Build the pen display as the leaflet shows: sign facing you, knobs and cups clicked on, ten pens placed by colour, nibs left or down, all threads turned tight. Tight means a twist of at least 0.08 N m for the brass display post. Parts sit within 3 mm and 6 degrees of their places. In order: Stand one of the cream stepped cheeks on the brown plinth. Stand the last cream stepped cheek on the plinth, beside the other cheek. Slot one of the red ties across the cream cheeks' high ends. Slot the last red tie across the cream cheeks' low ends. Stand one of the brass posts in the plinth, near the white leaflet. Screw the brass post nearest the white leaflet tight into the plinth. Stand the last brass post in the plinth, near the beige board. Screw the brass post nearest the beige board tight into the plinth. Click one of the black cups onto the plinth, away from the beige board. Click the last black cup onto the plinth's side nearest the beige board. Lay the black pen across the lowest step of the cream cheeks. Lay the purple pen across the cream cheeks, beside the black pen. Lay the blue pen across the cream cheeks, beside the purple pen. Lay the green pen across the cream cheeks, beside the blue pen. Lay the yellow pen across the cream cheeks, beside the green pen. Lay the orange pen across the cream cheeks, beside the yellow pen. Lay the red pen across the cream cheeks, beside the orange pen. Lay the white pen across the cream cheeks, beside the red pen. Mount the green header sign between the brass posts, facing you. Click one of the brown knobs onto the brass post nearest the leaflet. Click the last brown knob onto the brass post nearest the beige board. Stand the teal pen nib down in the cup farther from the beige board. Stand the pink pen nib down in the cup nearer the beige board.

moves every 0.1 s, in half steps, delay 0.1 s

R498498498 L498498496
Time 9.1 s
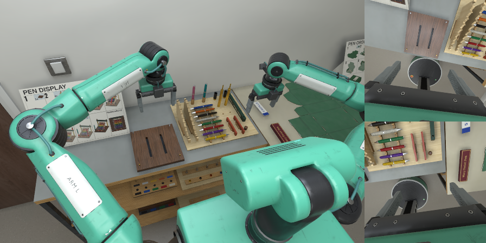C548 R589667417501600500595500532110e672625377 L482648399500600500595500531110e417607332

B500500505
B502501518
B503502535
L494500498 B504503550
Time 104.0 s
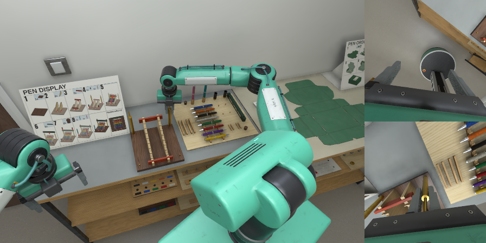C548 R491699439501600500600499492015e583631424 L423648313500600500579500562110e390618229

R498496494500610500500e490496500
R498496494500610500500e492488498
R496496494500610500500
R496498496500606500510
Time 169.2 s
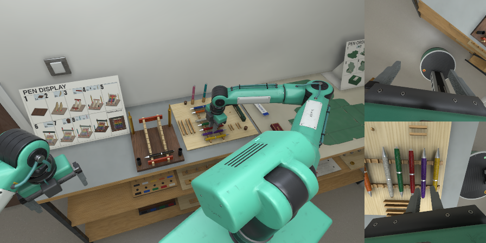C548 R546713426500600500544500410022e636640410 L423648313500600500579500562110e390617229

R520528509500524500500
R508522504500510500500
hold
R500500498
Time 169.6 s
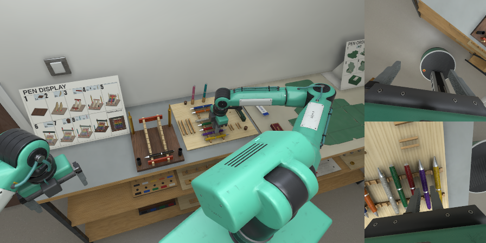C548 R550718428500600499529499404022e639642408 L423648313500600500579500562110e390617229

hold
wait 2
R500498498
R498498498
R498498496
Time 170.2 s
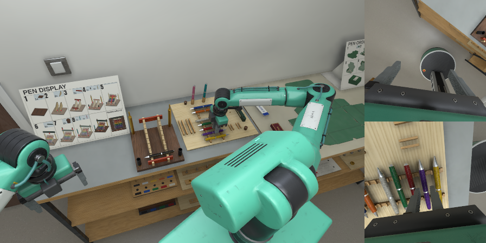C548 R550718428501600500529499404022e638642408 L423648313500600500579500562110e390617229

hold
hold
hold
R502510500
R502520500
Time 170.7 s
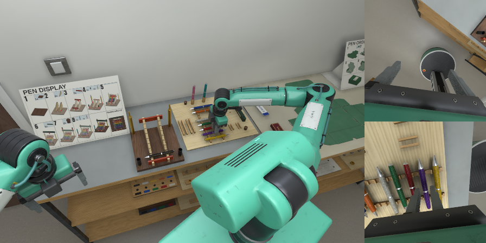C548 R549718428501600500529499404022e638642408 L423648313500600500579500562110e390617229

R502524500
R502522498
R502514498
R502506498502500500487
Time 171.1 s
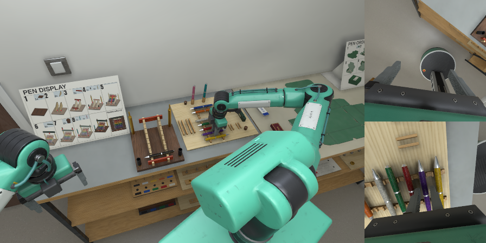C548 R550722428501600499529499404022e637643409 L423648313500600500579500562110e390617229

R500502498
R500500498500500500500
hold
R500496498500500500496
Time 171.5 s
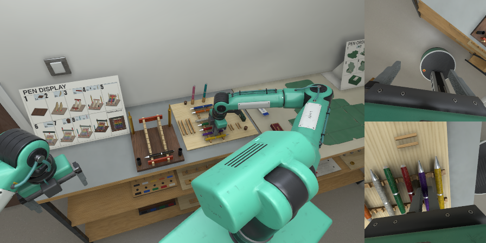C548 R550724428500600500529500404013e637643409 L423648312500600500579500562110e390617229

R496478496500494500504
R490458492500484500500
R471450485502462500500e482482511
R453454478504442502500e469478519
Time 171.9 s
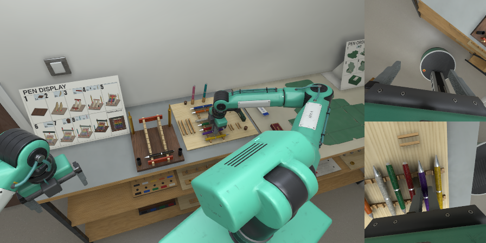C548 R549721428501600500532500405013e637642409 L423648313500600500579500562110e390617229

R441460474504430502500
R439466472502426502500
R441470470502426502500
R443474470502426504500
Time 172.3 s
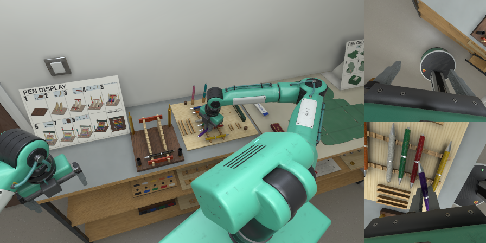C548 R538712423499600502573502432013e630639413 L423648313500600500579500562110e390618229

R441474470500426504500e453482522
R443476472500428504500
R441478472500426504500
R441480470500426504500
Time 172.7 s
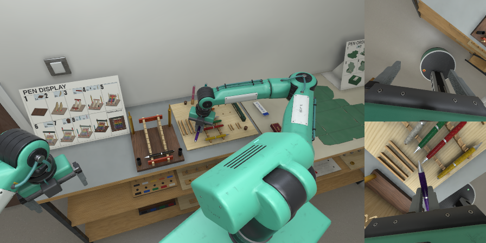C548 R527707418496600501596504472013e620636417 L423648313500600500579500562110e390618229

R443480470500428504500
R443480470498426506500e445490516
R443484470498426504500e443488516
R443486470498426504500e438494514
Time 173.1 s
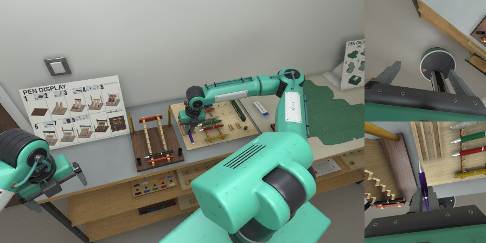C548 R513703411493600497594508532013e609634421 L423648313500600500579500562110e390618229

R443488470498426504500e436498512
R443488470498426504500e434498510
R445488470498428504500e432498509
R447492470498428502500e428502507
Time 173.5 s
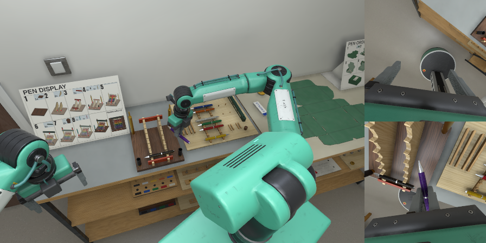C548 R501700405494599492564511576013e596633424 L423648313500600500579500562110e390618229

R447496470496428502500e426506505
R445500470496426502500e424510503
R445510472496426502500e418512499
R449518474498430500500
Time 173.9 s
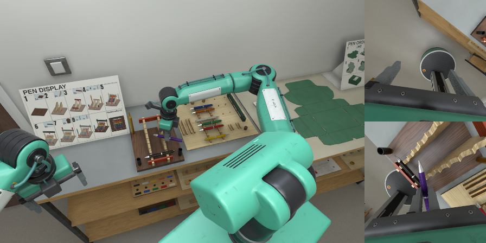C548 R490699399497599487523513596013e581633425 L423648312500600500579500562110e390618229

R459534478498444500500
R471548483498460502500
R488548492500478502500
R498536498
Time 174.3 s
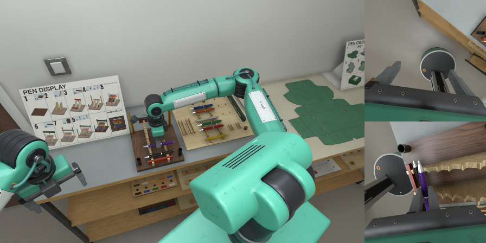C548 R480707394504599484475516596013e567638424 L423648312500600500579500562110e390618229

R504518500
R504506500
R502498500500500500500
hold
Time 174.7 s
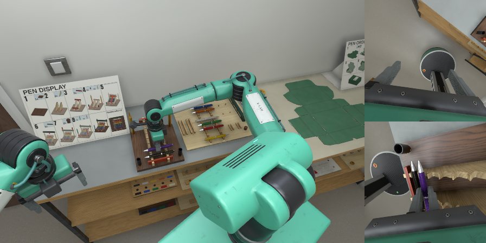C548 R479712394504599485472516595013e566641424 L423648312500600500579500562110e390618229

hold
R502500500
hold
R502502500
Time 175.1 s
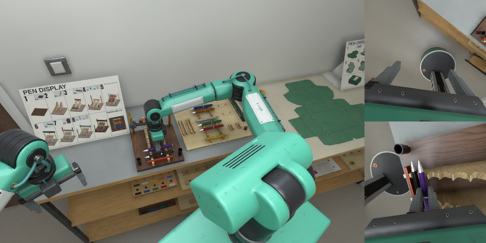C548 R479712394505599485472516595013e566641424 L423648312500600500579500562110e390618229

R502502500
R502506500
R502508500
R502510498
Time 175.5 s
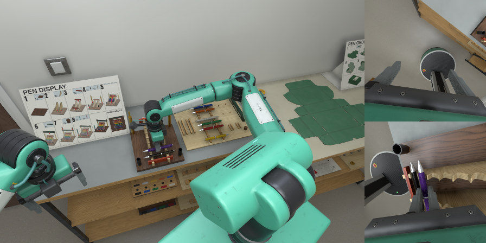C548 R479713394505599485472516595013e566642424 L423648312500600500579500562110e390618229

R502508498
hold
R502502500
hold
R502498500
hold
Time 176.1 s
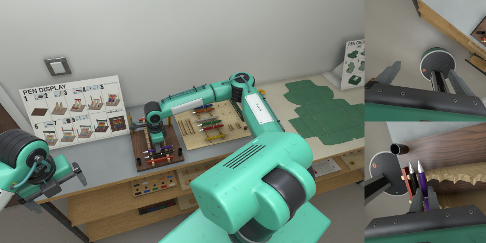C548 R479715394505599485472516595013e566643424 L423648312500600500579500562110e390618229

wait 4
R502498500500500500510
R502498500500500500505
hold
hold
